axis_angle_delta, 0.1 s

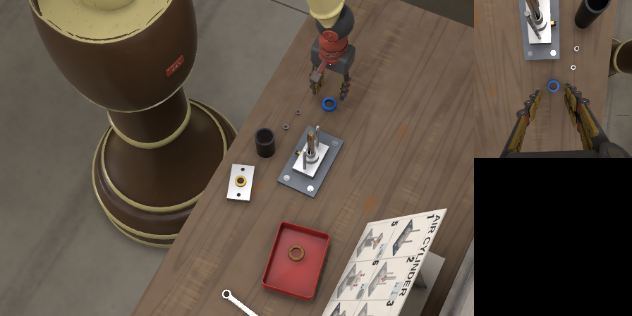R 531 205 86, 0 -1 -100, -97 -23 0, 52. Camera 1104 -602 1767, -34 28 -90, 75 66 -8

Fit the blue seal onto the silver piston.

position: -0.1 0.4 -2.9; rotation: 0.95 -0.23 -0.19 0.5
